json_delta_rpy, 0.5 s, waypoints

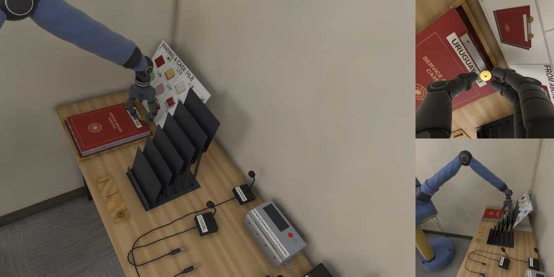R 707 -824 67, -1 1 -100, -1 -100 -1, 29, tips 0 -26 177, 15 25 178, -15 24 178. Base. Camera -248 -946 1014, 67 -13 -73, -1 -98 18

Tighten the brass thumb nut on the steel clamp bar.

{"arm": {"position": {"x": 0.0, "y": -2.0, "z": -10.0}, "rotation": {"roll": 0.3, "pitch": -0.4, "yaw": 13.5}, "thumb": {"thumb_x": 0.0, "thumb_y": -0.4, "thumb_z": -0.3}, "index": {"index_x": 0.0, "index_y": 0.0, "index_z": -0.1}, "middle": {"middle_x": 0.0, "middle_y": -0.3, "middle_z": 0.1}}, "base": {"forward": 0.1, "left": 0.0, "turn_left": 0.0}}
